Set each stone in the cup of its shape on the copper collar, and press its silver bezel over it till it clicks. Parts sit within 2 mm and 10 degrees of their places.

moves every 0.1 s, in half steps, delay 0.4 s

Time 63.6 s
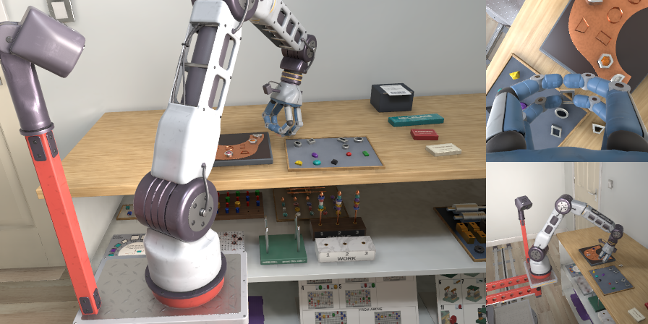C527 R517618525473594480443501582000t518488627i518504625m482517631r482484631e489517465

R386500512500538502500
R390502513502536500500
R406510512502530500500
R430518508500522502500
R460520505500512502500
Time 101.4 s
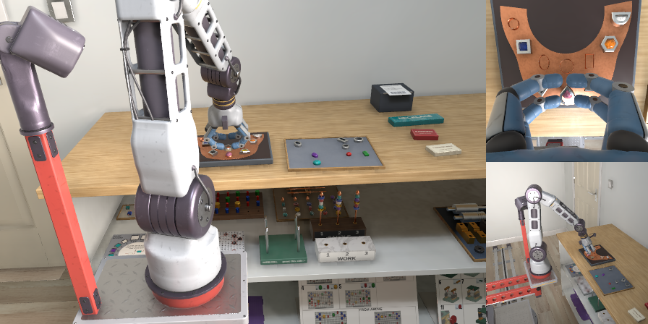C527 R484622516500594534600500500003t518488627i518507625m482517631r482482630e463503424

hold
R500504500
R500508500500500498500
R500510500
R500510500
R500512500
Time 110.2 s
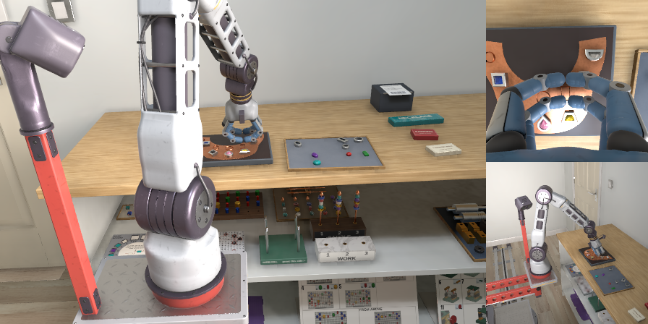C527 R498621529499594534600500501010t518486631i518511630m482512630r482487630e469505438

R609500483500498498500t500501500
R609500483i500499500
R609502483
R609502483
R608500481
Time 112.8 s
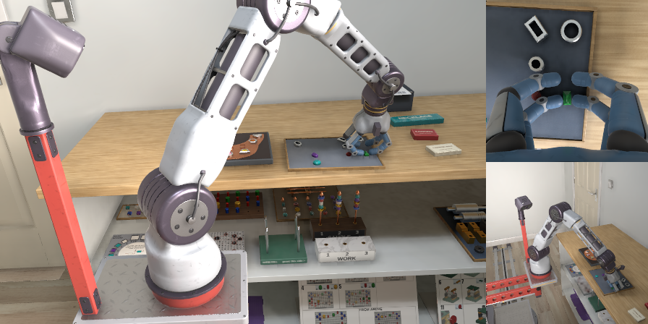C527 R581630514499594534600500504011t518486631i518513631m482513630r482487631e513522452

Rt500505499
R500498500t500505500
R500494500t500500498i500497497m500497498r500504498
R500488500t500501498i500495497m500495498r500505498
R500484500
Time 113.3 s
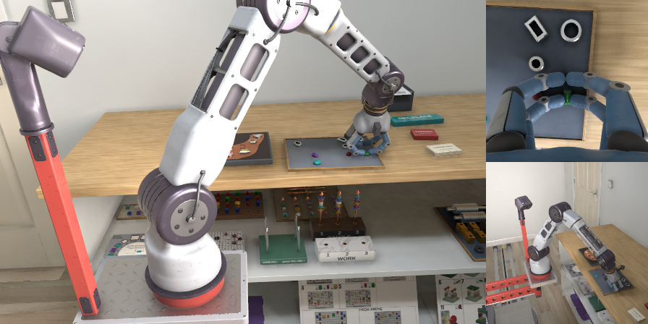C527 R581630514499594534600500504000t518491631i518506631m482512631r482488631e513522452

Rr500505498
R500496500i500496498
hold
hold
hold
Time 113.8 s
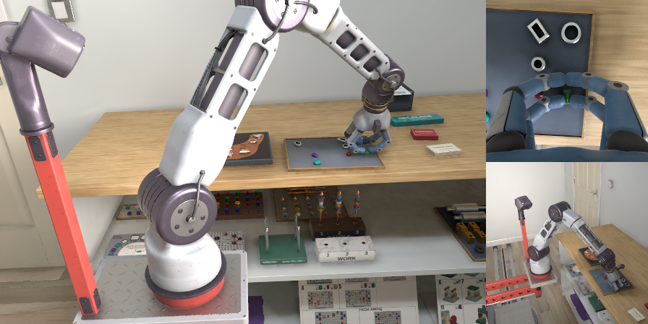C527 R581628514499594534600500504000t518492630i518505631m482512630r482489631e512521451

R474478504
R443456509
R415454514
R399466517i500497498
R391480517500502500500
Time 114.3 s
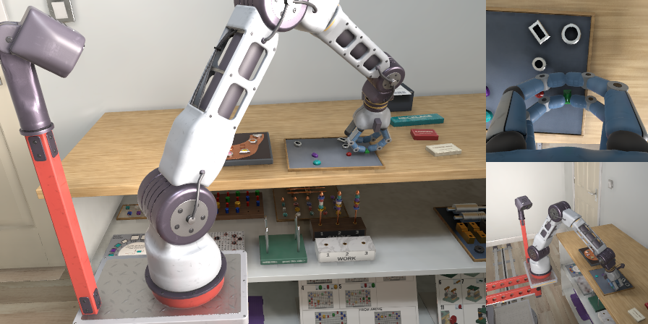C527 R580627514499594534600500504000t518492630i518505631m482512631r482489631e512521451

R391494517t500501499
R391500517
R391500517
R391500517
R391500517500502502500
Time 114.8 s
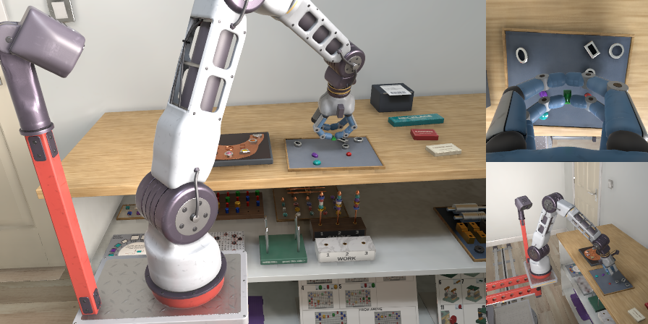C527 R555618519500594534600499503000t518492630i518505631m482512631r482489631e494512447

R391500517
R392500519
R392500519
R393502517
R409514513500502502500
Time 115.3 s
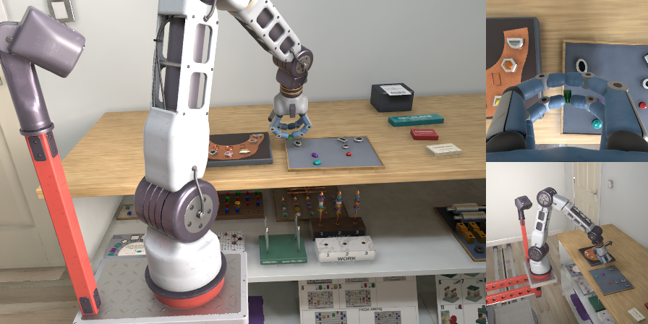C527 R522618525500594534600500501000t518492630i518505630m482512631r482489631e476506440

R429526510i500498498
R457530508
R480524503t500501499
R494512501
hold
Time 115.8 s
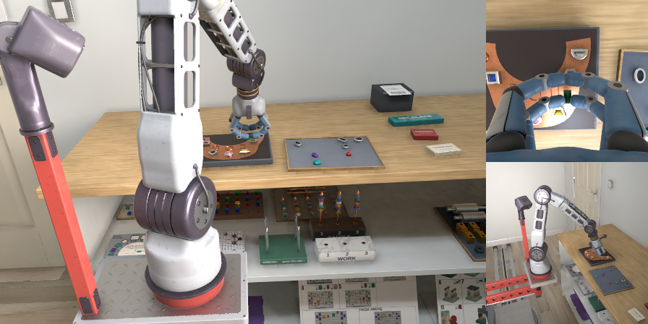C527 R498620529500594534600500500000t518492630i518505630m482512631r482489631e469505438

hold
hold
R500502500
R500504500502498500500
R500506500
R500506500
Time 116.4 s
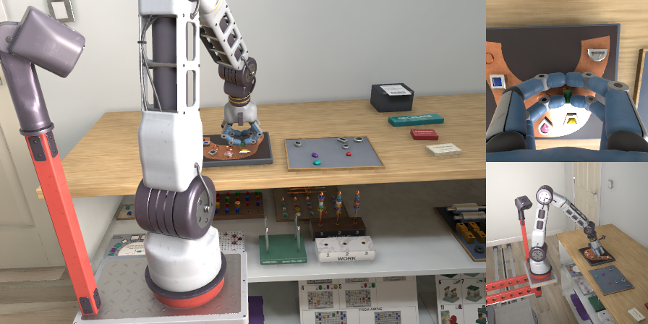C527 R493625530500594534600500501000t518492630i518505630m482512631r482489631e469505440

hold
R500502500
R500502500
hold
hold
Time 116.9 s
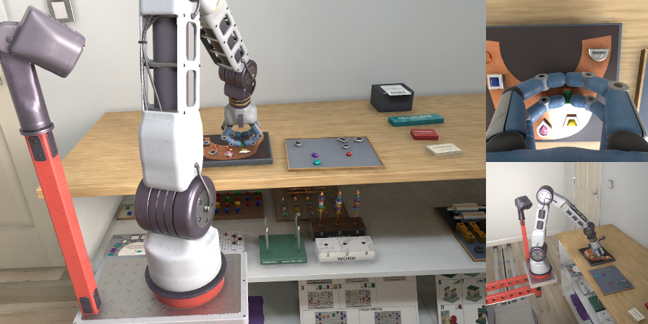C527 R493626530499594535600500501000t518492630i518505630m482512631r482489631e469505441

R500502500i500498499
R500504500t500497500i500503500m500500499r500500499
R500502500t500489501i500513501m500507500r500493500
R500498500t500484501i500519501m500512500r500488500
R500488500t500487501i500517500r500487500
R504478499i500510500r500492500
R525466502500494500500t500498500i500504500
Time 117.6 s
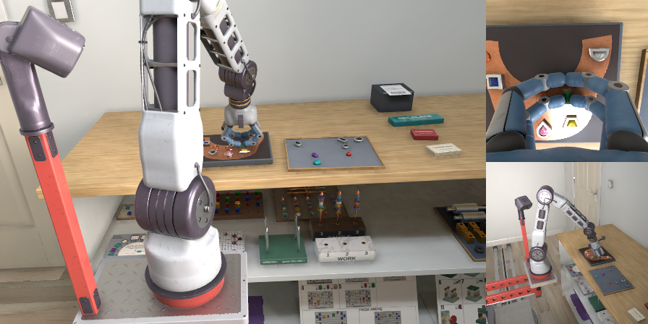C527 R493626530500594535600500501000t518490630i518506630m482512630r482489630e469505441

R553462508500488500500i500501500
R581472512500482500500t500501499
R600490514498476500500i500499500
R608500516498474500500
R608500516500474498500
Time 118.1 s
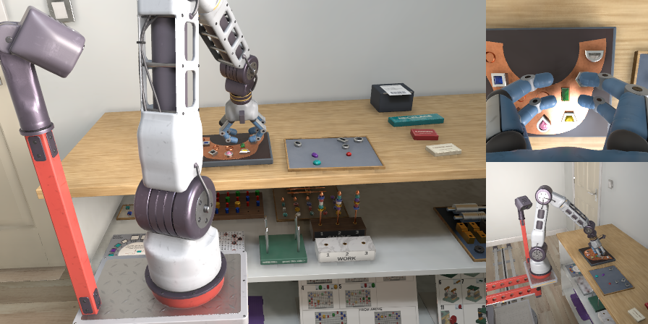C527 R496622530499594535600500503034t518475631i518525631m482523631r482476631e469505439

R608500514501476498500
R608500514500476500500
R608502514500474500500
R606504514500474498500
R606514514500476498500
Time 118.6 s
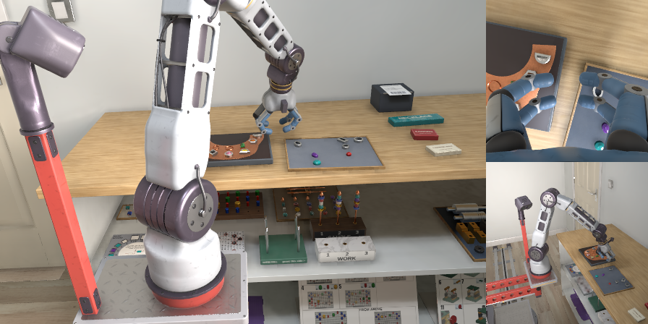C527 R525618534491594533596500527032t518476630i518524630m482524631r482476631e484510450

R606526512500476498500
R591534510500478500500
R570534508500484500500
R543530507500490498500
R519520504
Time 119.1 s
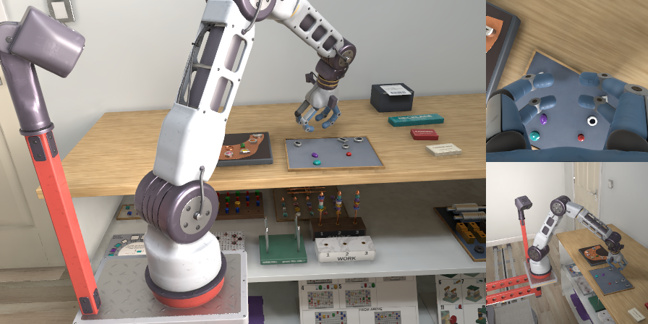C527 R554620537483594529587500549032t518476630i518524630m482524631r482476631e505521461

R506510501
R502504500
hold
hold
R500508500t500503500i500497500m500496500r500503500
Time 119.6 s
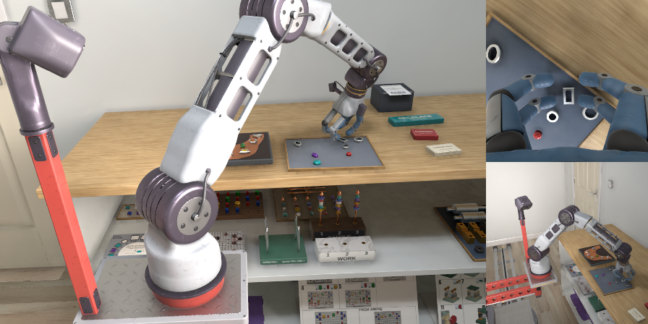C527 R567627538480594527581500559032t518476630i518524630m482524631r482476631e514529466

R500516500t500507500i500493500m500493500r500507500
R500512500t500510500i500490500m500490500r500510500
R500502500502500500500t500510500i500489500m500490500r500511500
Rt500507500i500495500m500495500r500505500
Rt500500501i500496500m500499500r500501500
Rt500501500m500500499r500500499
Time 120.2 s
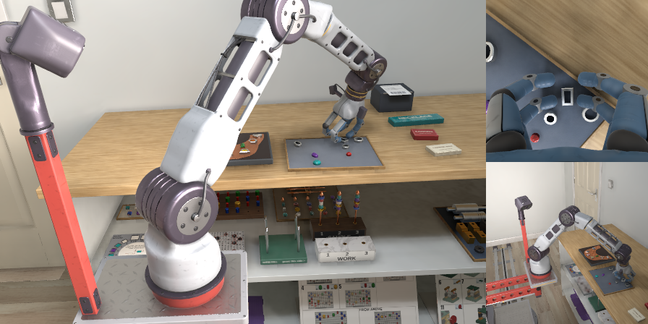C527 R568630538480594527581500559023t518481630i518520631m482519631r482480631e515530466

Rt500498500i500499500m500498499r500502499
Rt500501498i500496498m500494497r500506497
R500498500t500501498i500496497m500493497r500507497
R500488500i500496497
R496474501t500502499i500497498m500492496r500508496
R475464498500506500500i500497498m500491495r500509495
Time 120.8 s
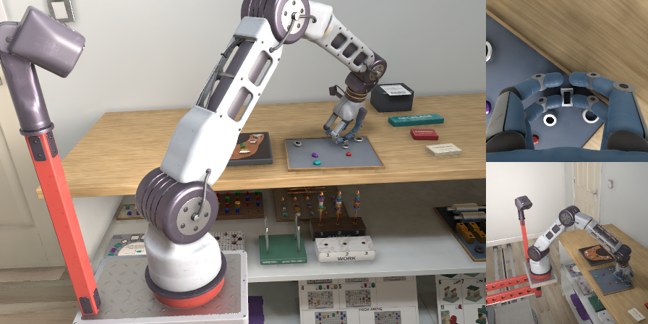C527 R568630538481594528581499559008t518487631i518511631m482514631r482485631e515529466

R447458494500512500500t500502499i500497499m500490495r500510495
R418460490500518500500m500489494
R399470489500524500500t500502499i500498499m500488494r500512494
R394482486500526500500i500497498m500487493
R394494486499526502500t500502499i500497498r500513493
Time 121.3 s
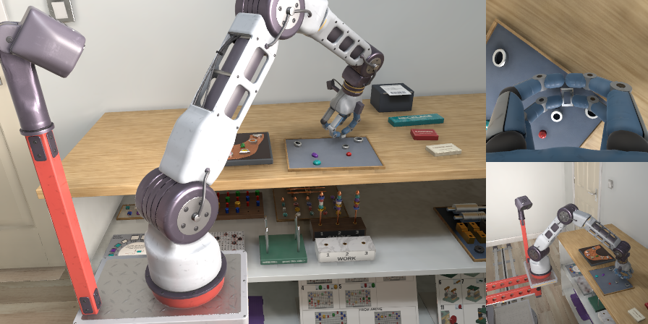C527 R564624538482594528583499556000t518490628i518506627m482514631r482485631e512527464

R392500486499526502500t500501499i500499499m500489494r500511494
R392500486500526500500t500496502i500505503m500495498r500505498
R392498486500526500500
R392500486500524502500t500498501i500502502m500494497r500507497
R394500486500524502500t500503498i500496498m500489494r500511494
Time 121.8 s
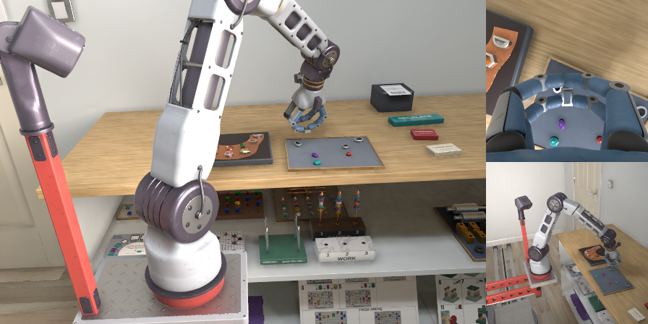C527 R533618535489594532594500533000t518491628i518504626m482514631r482485631e488511452

R396500485500524500500t500506497i500492495m500486492r500514492
R409508486500522500500
R430518490500518502500
R458522495500510502500t500498501i500502501m500491496r500509496
R481518498500504500500t500496502i500505503m500495498r500505498
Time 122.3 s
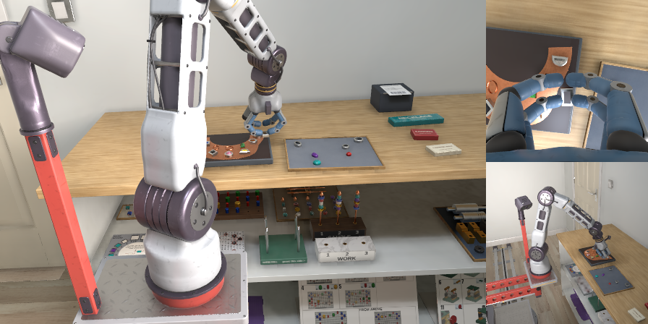C527 R504618531497594534600499510000t518491628i518504627m482514631r482485631e471505440

R494510499
Rt500499501i500502501m500493497r500506497
Rt500503498i500496497m500489494r500511494
Rt500506497i500492495m500486492r500514492
hold
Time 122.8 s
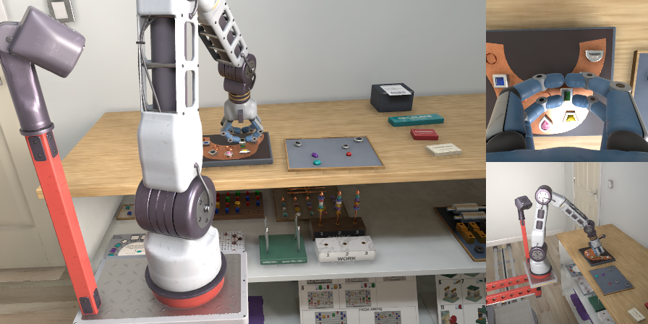C527 R494623530501594534600499501002t518489629i518507628m482514632r482485631e468505439

R500504500i500496498
R500508500498500499500t500498501i500502501m500491495r500508496
R500512500t500496502i500505503m500495498r500504498
R500512500
R500514498t500501500i500499500m500491495r500509496
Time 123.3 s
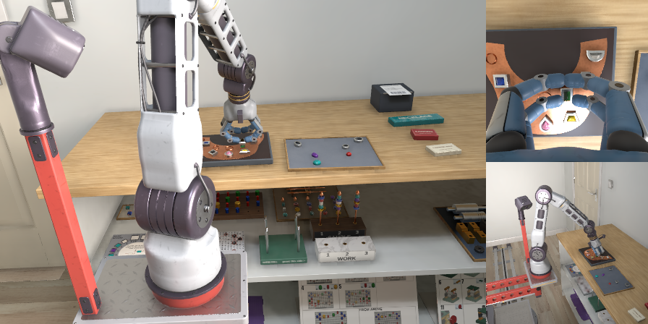C527 R493623530500594534600499501000t518491628i518504626m482514632r482485631e468505439

R500516498t500505497i500493496m500487492r500513493
R500518500t500505497i500492495m500486492r500514492
R500522500i500495497
R500520498t500501500i500499500m500488495r500512495
Rt500496502i500505502m500495499r500506499
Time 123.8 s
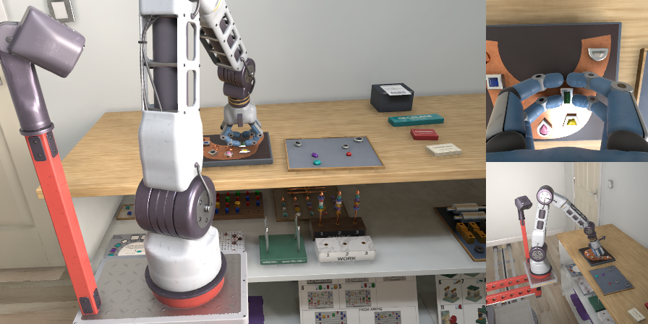C527 R493626530501594534600499501000t518490628i518505627m482514631r482485631e469505441

R498504499500500500500i500505503m500495500r500505500
R498492499
R500492498t500502499i500498499m500491497r500509497
R500494500t500505497i500493495m500486492r500513493
Rt500506497i500492495m500486492r500514493
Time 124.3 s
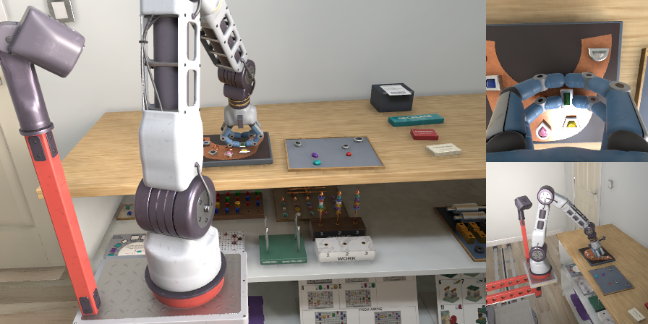C527 R494626530501594533600498500003t518488629i518507628m482515630r482485630e469506442

Rt500503498
R500498500t500502499i500497498
R500500500t500498501i500502501m500490494r500509495
Rt500492502i500511503m500500497r500499498
R500492500t500488503i500517504m500506498r500493499
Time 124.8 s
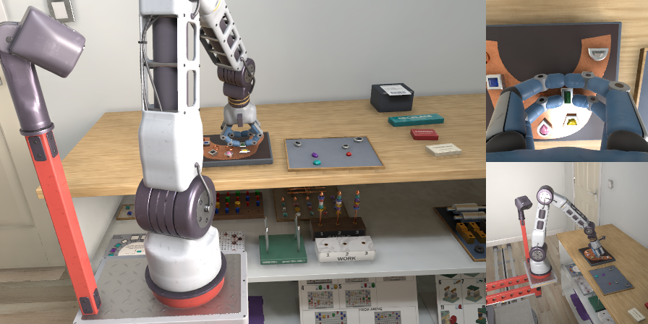C527 R493626530501594534600499500000t518491627i518504626m482515632r482486631e469505441

R504482499t500489503i500515504m500508499r500492500
R527468494500494500500i500509502
R554462485500486500500t500498500
R579472479500478500500m500501500r500499500
R596490473500474502500i500501500
R607500473500472502500
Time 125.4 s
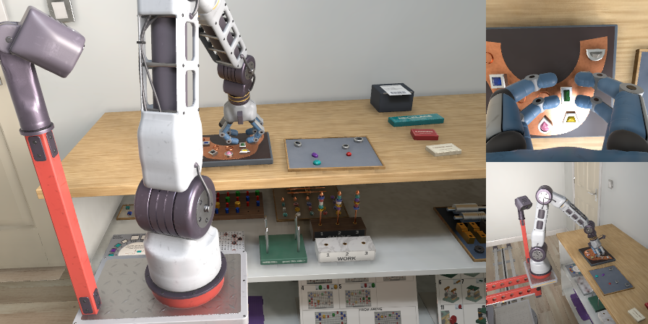C527 R496622529501594533600498502026t518478631i518520631m482521630r482479631e469505439

R609502473500472500500
R606514471498472499500
R602526472500472498500
R589534475500476500500
R571536479500482500500
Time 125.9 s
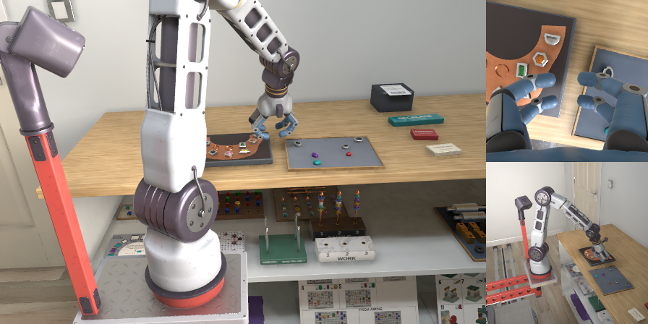C527 R521618522491594533597500526028t518478630i518522631m482522630r482478631e478506440

R542530488500488500500
R519520495
R506510499
hold
R500500500
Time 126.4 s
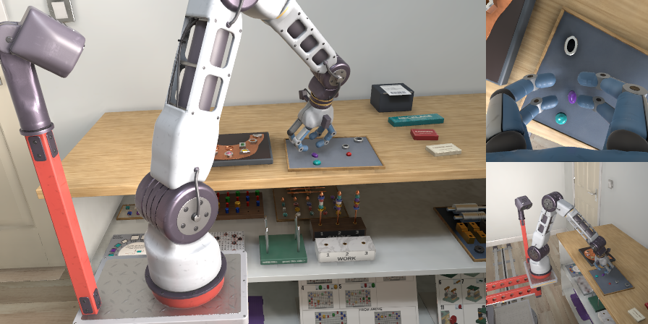C527 R542626516485594531590500544028t518478630i518522631m482522630r482478631e492511447

hold
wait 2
R500510500t500504500i500496500m500497500r500504500
R500520500t500507500i500493500m500493500r500507500
R502516501t500510500i500490500m500490500r500510500
Rt500508500i500495500m500493500r500505500
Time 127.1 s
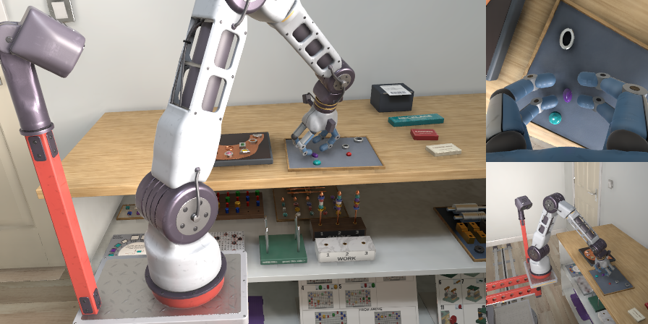C527 R543628515485594531589500545028t518478630i518522631m482522630r482478631e494512448

R500500500t500501500i500495500m500495500r500505500
Rt500501500i500496500m500496500r500503500
Rt500499500i500499500m500499500r500501500
Rt500500499i500498498m500497498r500503498
Rt500501498i500496497m500495497r500506496
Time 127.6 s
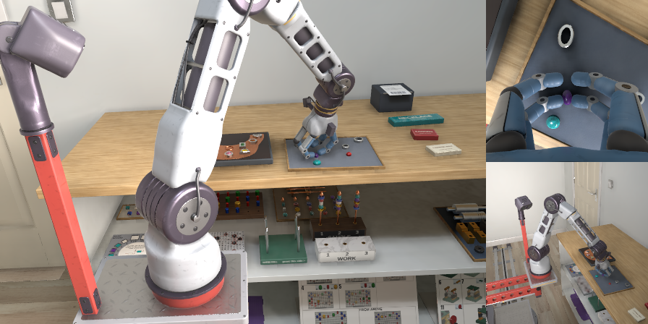C527 R544630515485594531589500545009t518488630i518513631m482513630r482487631e496513449

hold
Ri500497498m500494496
R500496500t500501499i500498498m500493496r500507496
R500486500i500498499m500492496r500508496
R492472502498502500500t500502499i500498499r500508495
R466462506498506500500t500501500
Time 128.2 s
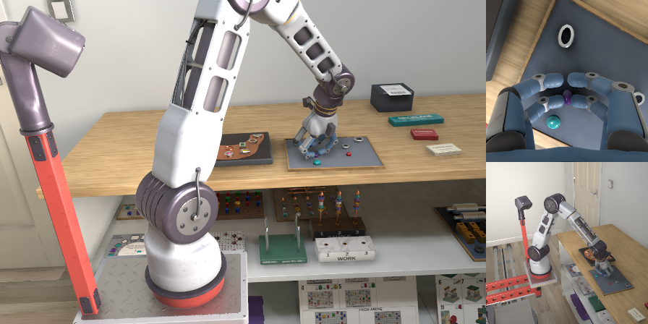C527 R543630515485594531589500545003t518489629i518508628m482513631r482487631e496513449

R437458513500512500500
R408460517500518500500m500491495
R388468522500520500500
R380482522500522500500
R380496522500522500500
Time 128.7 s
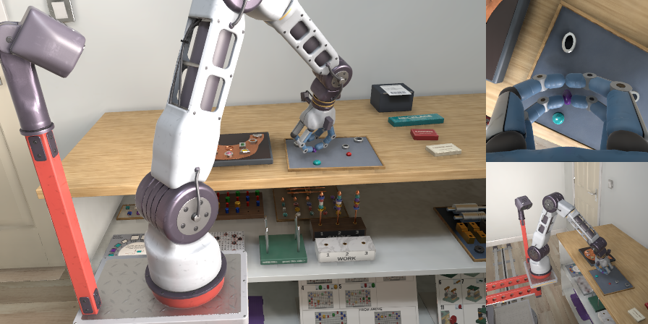C527 R540625516485594530590501543000t518490628i518506627m482513631r482487631e492511447

R380500522500522500500
R378500522500522502500
R378500522502522501500
R384504521502522501500
R401516517500518502500
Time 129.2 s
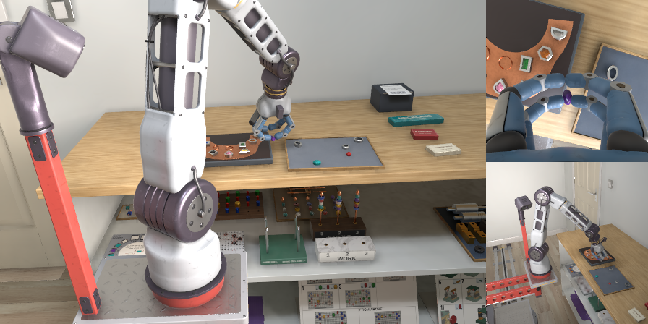C527 R511618522492594532597500525000t518490628i518506627m482513631r482488630e473505438

R425528513500514502500
R455530508500510502500
R478524503
hold
hold
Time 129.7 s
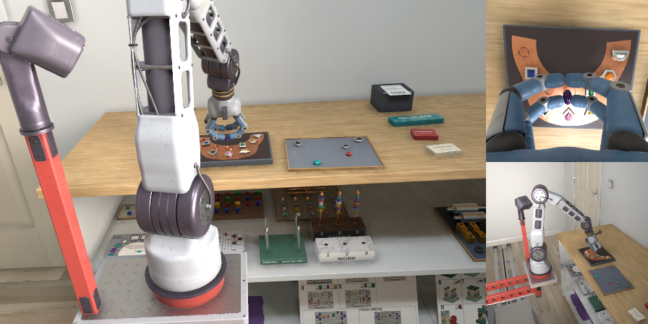C527 R478621529499594534600499504000t518490628i518506627m482513631r482487630e464504435

R500500500
hold
hold
hold
R500502502496504499500
